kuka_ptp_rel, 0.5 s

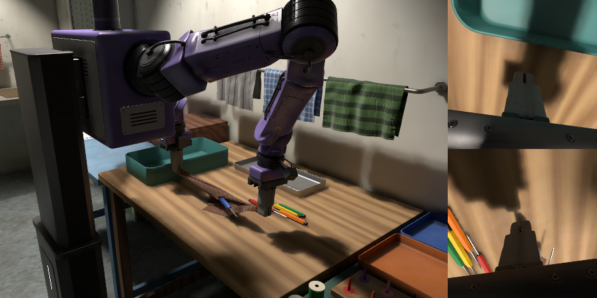R joints 134 59 6 134 -85 -54 -15, 303 -296 67, -9 2 -100, -100 1 9, 3. L joints 54 47 90 134 -93 -106 31, 283 100 72, 0 -1 -100, 100 -1 0, 2. Torso joints 822. Base. Camera -330 -939 536, 58 75 -32, 79 -62 -1

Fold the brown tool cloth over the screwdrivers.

R: PTP_REL {A1 -8.64, A2 -1.11, A3 4.22, A4 -3.09, A5 -4.64, A6 2.66, A7 2.15}
R: GRIP(3.8)
L: PTP_REL {A1 -2.32, A2 -0.82, A3 -1.93, A4 -3.10, A5 -5.37, A6 3.45, A7 -2.36}
L: GRIP(3.2)
SET_torso({t1 0.9})
